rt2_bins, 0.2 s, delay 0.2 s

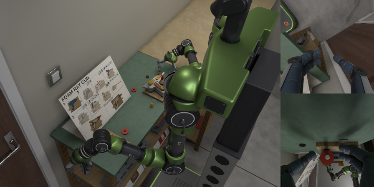R 443 -421 39, -3 77 -64, -100 -8 -5, 54, tips 0 -36 133, 12 35 134, -12 35 134. L 420 458 137, 23 11 -97, 55 80 22, 30, tips 0 24 146, 12 -24 146, -12 -23 146. Base. Camera -106 829 1281, 34 -59 -73, -85 -53 3

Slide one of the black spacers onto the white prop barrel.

0 104 112 124 77 129 121 198 128 128 128 128 128 128 128 128 128 128 128 128 128 128 128 193 128 128 128 128 128 128 128 128 128 128 128 128
